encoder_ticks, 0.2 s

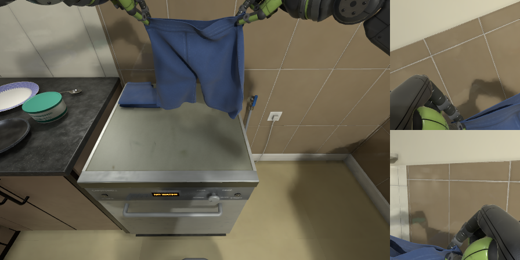R joints 100 50 -74 93 90 -34 47, 599 -113 414, 28 74 -62, 87 8 49, 0, tips 14 38 123, 17 52 124, 7 45 63, -10 43 56, -22 42 51. L joints 138 43 -118 100 72 -34 73, 596 119 416, 47 -38 -80, -84 7 -53, 0, tips 15 -38 125, 17 -50 125, 6 -45 63, -10 -43 56, -22 -42 51. Torso joints 409. Base. Head 0 46. Camera 105 0 529, 69 0 -72, 0 -100 0
3186,2622,1202,3108,3069,1657,2580,0,14,38,123,17,52,124,7,45,63,-10,43,56,-22,42,51,3617,2538,703,3183,2868,1667,2883,0,15,-38,125,17,-50,125,6,-45,63,-10,-43,56,-22,-42,51,409,0,0,2048,2048,2570

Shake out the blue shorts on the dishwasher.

3188,2596,1209,3060,3099,1645,2539,0,20,74,104,24,20,104,7,45,63,-10,42,56,-21,41,52,3618,2512,691,3132,2922,1683,2836,0,21,-79,102,25,-14,101,6,-45,63,-10,-43,56,-21,-41,51,408,0,0,2048,2048,2571
